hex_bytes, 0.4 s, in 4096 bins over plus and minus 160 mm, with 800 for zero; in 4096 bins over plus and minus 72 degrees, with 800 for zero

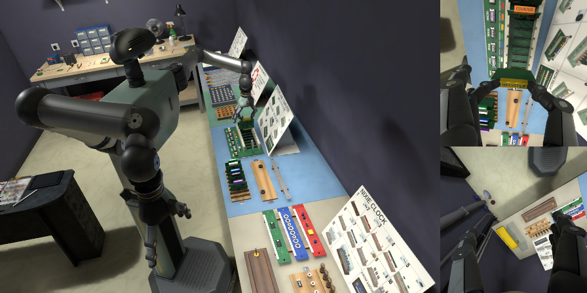R -211 603 473, 0 100 0, 34 0 94, 126, tips 0 -75 145, 23 74 147, 0 74 147, -23 74 147. L 32 971 1579, -6 100 0, 99 6 14, 44, tips 0 32 144, 23 -78 145, 0 -29 146, -23 -77 145. Base. Camera 1188, -8 59 80, 99 13 0

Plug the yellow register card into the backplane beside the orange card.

7FF8047FF800800800000800800800800800800800800800800800800C9787A9A58107E9800C5D800800800800800800800800800800800800800800800
